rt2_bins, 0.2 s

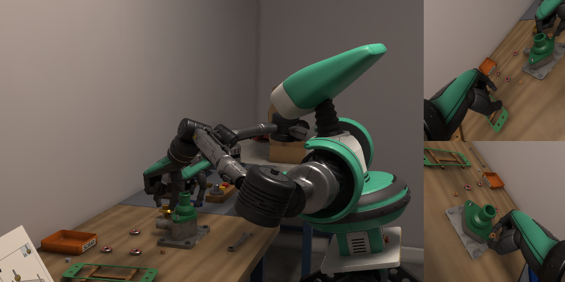R 484 -52 90, -2 1 -100, 88 47 -2, 7, tips 15 31 124, 16 63 126, 7 42 71, -9 39 64, -21 40 58. L 454 225 166, 1 0 -100, -94 34 -1, 15, tips 15 -26 125, 15 -68 126, 6 -43 74, -10 -40 66, -22 -39 60. Base. Camera -102 1554 575, 31 -94 -17, -95 -31 1

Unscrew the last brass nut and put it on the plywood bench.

0 129 128 128 127 127 48 236 128 128 128 128 128 128 128 129 129 127 128 130 128 128 128 128 128 128 128 128 128 216 128 128 128 128 128 128 128 128 128 128 128 128 128 128 128 128 128 128
